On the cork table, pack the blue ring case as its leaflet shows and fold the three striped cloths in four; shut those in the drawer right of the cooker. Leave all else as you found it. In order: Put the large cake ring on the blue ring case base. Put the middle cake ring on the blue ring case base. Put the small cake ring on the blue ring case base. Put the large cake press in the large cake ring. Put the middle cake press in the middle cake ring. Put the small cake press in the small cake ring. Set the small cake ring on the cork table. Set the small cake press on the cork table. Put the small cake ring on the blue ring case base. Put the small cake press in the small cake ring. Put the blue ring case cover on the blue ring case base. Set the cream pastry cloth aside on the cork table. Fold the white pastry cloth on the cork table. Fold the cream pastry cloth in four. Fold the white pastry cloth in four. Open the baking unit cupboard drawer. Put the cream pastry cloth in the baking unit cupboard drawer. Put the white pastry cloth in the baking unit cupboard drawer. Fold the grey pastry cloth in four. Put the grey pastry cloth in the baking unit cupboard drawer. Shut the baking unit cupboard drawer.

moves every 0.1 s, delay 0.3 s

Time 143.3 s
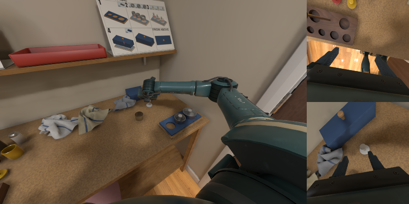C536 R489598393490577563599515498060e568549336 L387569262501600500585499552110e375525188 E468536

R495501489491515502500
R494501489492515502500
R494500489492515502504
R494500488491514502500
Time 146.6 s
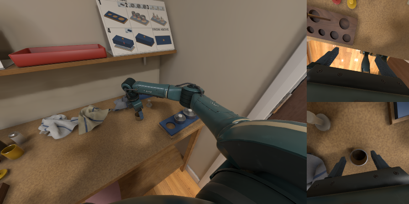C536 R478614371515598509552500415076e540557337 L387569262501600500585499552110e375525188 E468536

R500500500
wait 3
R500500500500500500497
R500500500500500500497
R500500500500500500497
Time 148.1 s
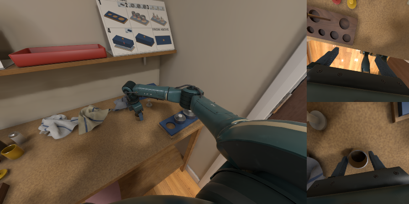C536 R478617371515598509552500415064e540558337 L387569262501600500585499552110e375525188 E468536

hold
R500500500500500500497
hold
R500500500500500500497
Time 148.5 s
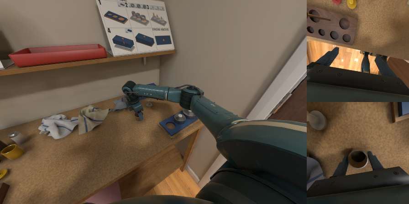C536 R478617371515598509552500415058e540558337 L387569262501600500585499552110e375525188 E468536

hold
R500500500500500500497
hold
R500500500500500500497
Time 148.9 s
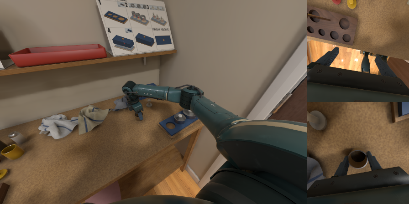C536 R478617371515598509552500415052e540558337 L387569262501600500585499552110e375525188 E468536

R500500500500500500497
R500500500500500500497
R500500500500500500497
R500500500500500500497
R500500500500500500497
R500500500500500500497
R500494500500500500497
R502484500500500500497
R503476499500500500497
R503474499500500500497
R504476499500500500497
R507479498500500500497
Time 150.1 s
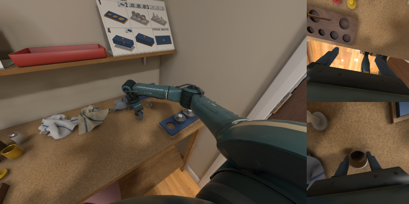C536 R478614370515599509552500415052e541557337 L387569262501600500585499552110e375525188 E468536

R512484495500500500497
R519488492500500500497
R524493489500500500497
R528498488500500500497
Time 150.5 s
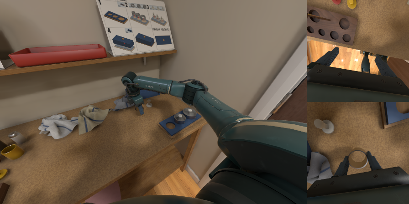C536 R480604370515599509552500415052e543553338 L387569262501600500585499552110e375525188 E468536

R530500487500500500497
R531500487500500499497
R531500486499500499497
R531500486499500500497
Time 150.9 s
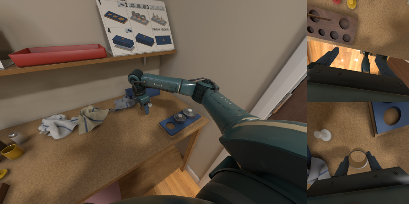C536 R492600365514599510552501415052e558552338 L387569262501600500585499552110e375525188 E468536

R531499487500500500497
R531499487500500500497
R530500486499500500497
R530500486499500499497
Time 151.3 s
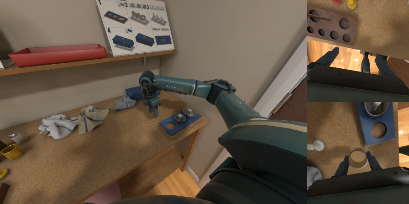C536 R503600360515599509552500415052e568552335 L387569262501600500585499552110e375525188 E468536

R529500487500500499497
R526502489500500500497
R521505492500500500497
R514508495500500500497
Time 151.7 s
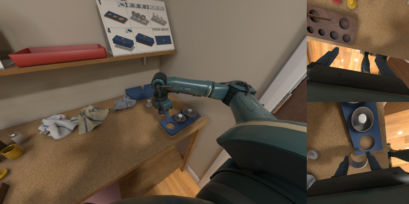C536 R516600354515599509552500415052e582551330 L387569262501600500585499552110e375525188 E468536

R508511497500500500497
R503513499
R502513501
R501512501
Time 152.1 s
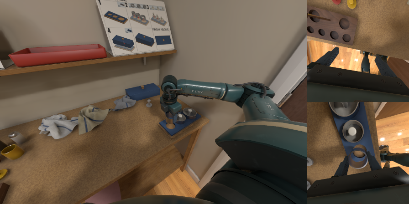C536 R525602351514598510552501415052e591550325 L387569262501600500585499552110e375525188 E468536

R501509500
R500506500
R500503501
hold
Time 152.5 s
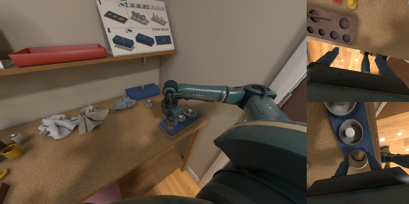C536 R527608351515598509552500415052e592552324 L387569262501600500585499552110e375525188 E468536

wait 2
R499501500500500500497
R498503499500500500497
R499505499500500500497
R500505500500500500497
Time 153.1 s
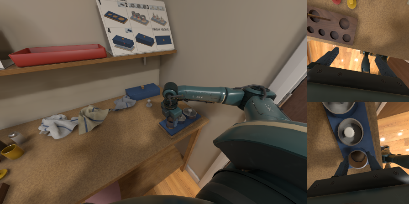C536 R527609351514598509552500415052e591552324 L387569262501600500585499552110e375525188 E468536

R500506500500500500497
R499506500500500500497
R500506500500500500497
R500505500500500500497
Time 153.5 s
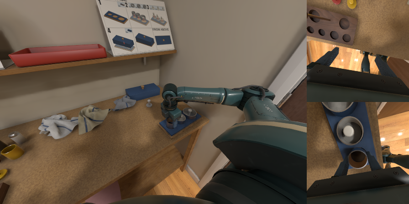C536 R526611351515598509552500415052e591553325 L387569262501600500585499552110e375525188 E468536

R500503500500500500497
R500501500500500500497
R500500500500500500497
hold
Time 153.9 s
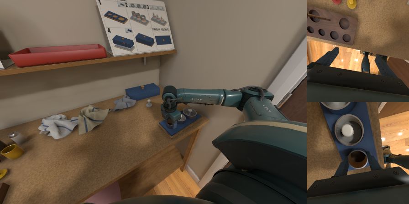C536 R526613351515598509552500415052e591553325 L387569262501600500585499552110e375525188 E468536

R500500500500500500518
hold
hold
hold
hold
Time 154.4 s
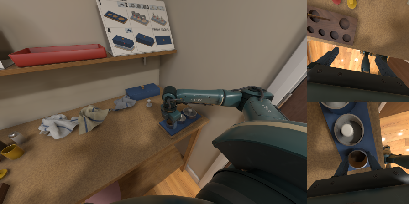C536 R526614351515598509552500415060e591553325 L387569262501600500585499552110e375525188 E468536

hold
R500492500
R500483500
R501479500
R501480500
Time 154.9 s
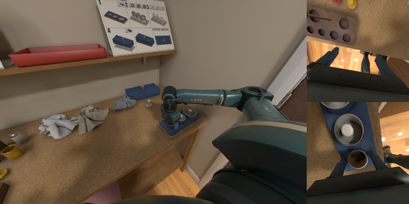C536 R526614351515598509552500415070e591553325 L387569262501600500585499552110e375525188 E468536

R500481500
R500481500e498490502
R499482503e498493502
R497485506500499500500e496497503
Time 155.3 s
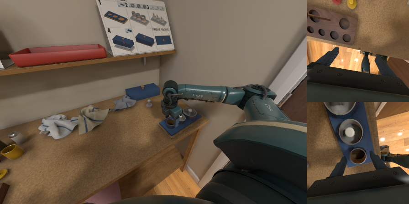C536 R526606351514598510552501415070e591551325 L387569262501600500585499552110e375525188 E468536

R493490511501493499500e491498506
R490493517503487498497
R487497521504484498500
R485500523504483498500
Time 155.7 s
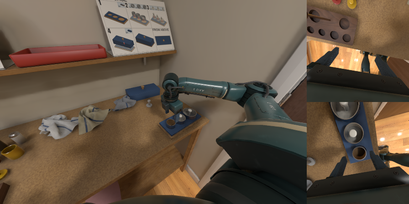C536 R525598352514598510554501416070e590549326 L387570262501600500585499552110e375525188 E468536

R484500525504483498500
R484500525504483498497
R484500525504483499500
R484500524504483499500
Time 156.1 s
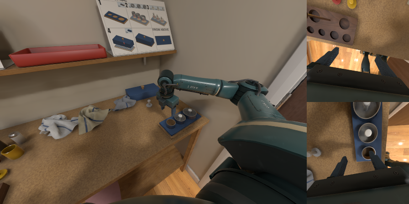C536 R520597361514597518572502431067e583549330 L387569262501600500585499552110e375525188 E468536

R483500524504483498500
R483500524504483498496
R484499525504483498500
R484499525505484499500
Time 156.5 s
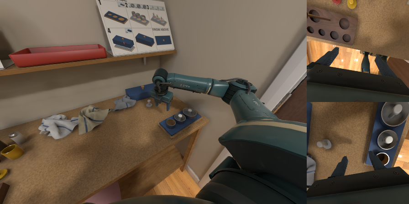C536 R513597372511596526587504451064e577549332 L387569262501600500585499552110e375525188 E468536

R483500524504484499500
R484500524504483498497
R483500524504483498500
R484500524504483498500
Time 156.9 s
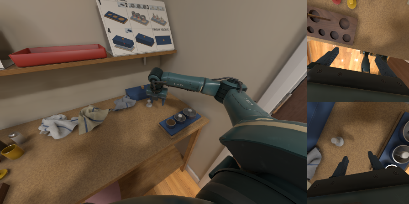C536 R507597381507594533596504471060e573549334 L387569262501600500585499552110e375525188 E468536

R485501522504483498500
R486502520504484499500
R489505516503490500500
R493508512
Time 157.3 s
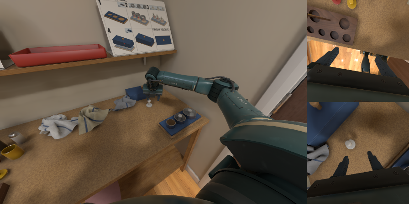C536 R499597392500592539600501496057e567549336 L387569262501600500585499552110e375525188 E468536

R496511509
R496512508
R497511507
R498509506
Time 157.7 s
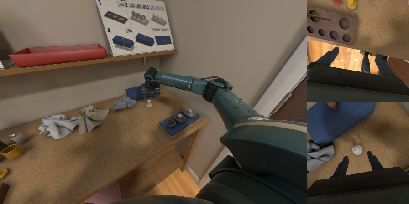C536 R495599399495591542599500512057e562551337 L387569262501600500585499552110e375525188 E468536

R499507504
R499504502
R499502501
hold
